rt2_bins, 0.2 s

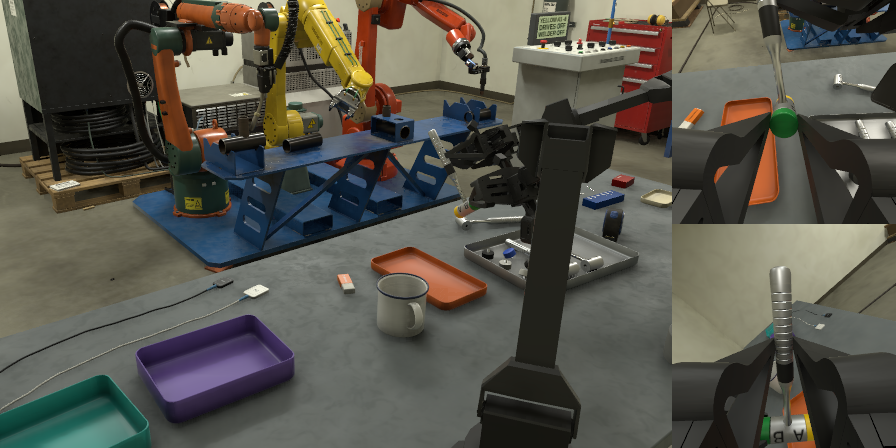R 497 1 227, 29 95 -9, 75 -28 -59, 15. L 407 22 166, 77 -22 -59, -32 -95 -6, 24. Camera -165 997 582, 64 -66 -39, -72 -70 1

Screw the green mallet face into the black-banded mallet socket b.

0 128 128 128 127 127 128 235 128 128 127 198 117 70 202
